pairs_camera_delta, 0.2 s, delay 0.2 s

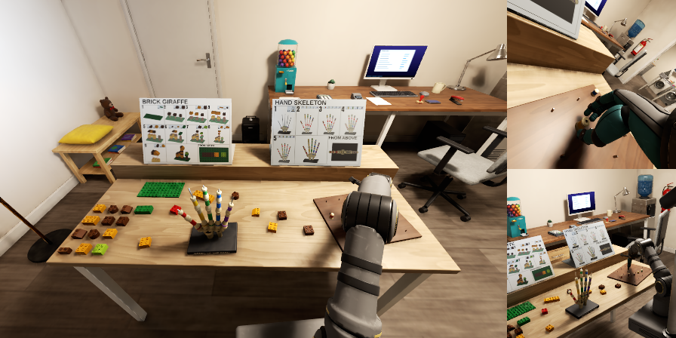R 473 136 822, -7 70 71, 85 -33 42, 24, tips 13 21 104, 21 57 105, 5 58 106. Base. Camera 1416, 0 -79 -62

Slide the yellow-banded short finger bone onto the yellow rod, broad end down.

position x=-2 y=+3 z=+4 rotation rx=+0.1 ry=+0.0 rz=+0.0 grip=-6 thumb thumb_x=+0 thumb_y=+4 thumb_z=+0 index index_x=-1 index_y=-4 index_z=+0 middle middle_x=+0 middle_y=-4 middle_z=+0 | base forward=+0 left=+0 turn_left=+0.0
